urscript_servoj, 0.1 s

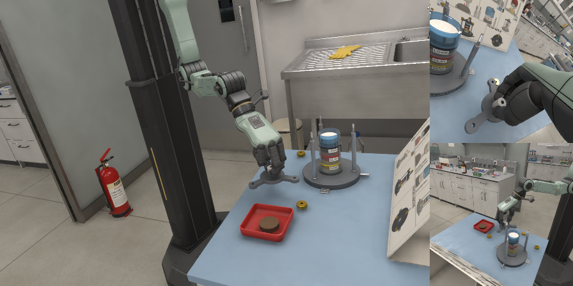R joints 27 6 95 2 -63 -3, 574 -226 84, 1 -1 -100, 91 -41 1, 12, tips 20 41 148, 31 71 150, 8 73 149, -13 50 69. Torso joints 826. Base. Camera 1067 -914 562, -65 65 -40, 75 64 -19
servoj([0.4742, 0.0962, 1.6544, 0.0307, -1.0986, -0.0541])
rq_move(228)
set_thumb([0.020, 0.041, 0.148])
set_index([0.031, 0.071, 0.150])
set_middle([0.008, 0.073, 0.149])
set_ring([-0.013, 0.050, 0.069])
set_torso([0.826])
set_base([0.000, 0.000, 0.0000])

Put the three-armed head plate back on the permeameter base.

servoj([0.4534, 0.1215, 1.7612, 0.0272, -1.2394, -0.0461])
rq_move(255)
set_thumb([0.022, 0.059, 0.142])
set_index([0.029, 0.061, 0.147])
set_middle([0.008, 0.066, 0.146])
set_ring([-0.013, 0.052, 0.068])
set_base([0.000, 0.000, 0.0004])
